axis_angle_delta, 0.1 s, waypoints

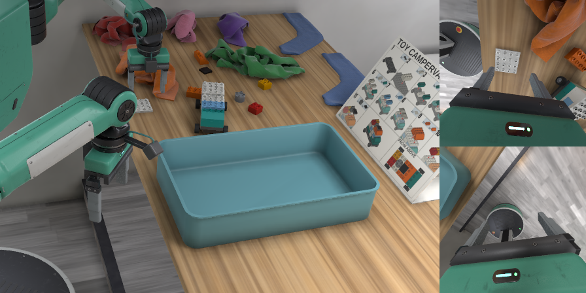R 505 -204 227, 0 0 -100, 0 -100 0, 110. L 331 454 65, 0 0 -100, 85 53 0, 80. Base. Camera 891 -1080 1025, -17 80 -57, 96 27 10

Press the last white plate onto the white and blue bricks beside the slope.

right position: 0.1 0.0 -0.1
left position: -1.7 -0.6 -1.9; rotation: -0.02 0.24 0.97 1.6
base: 0.0 0.0 0.0
